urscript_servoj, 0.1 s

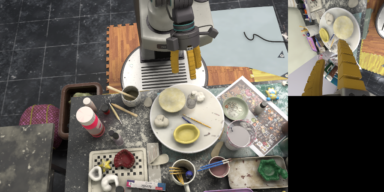R joints -9 -5 146 4 90, 389 55 197, 56 9 -83, -81 -14 -56, 67. Torso joints 396. Camera 811 -61 955, -42 -5 -91, 6 100 -8
servoj([-0.1617, -0.0879, 2.5540, 0.0765, 1.5668])
rq_move(87)
set_torso([0.396])

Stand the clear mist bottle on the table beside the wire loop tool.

servoj([-0.1653, 0.0321, 2.5504, -0.0542, 1.5702])
rq_move(89)
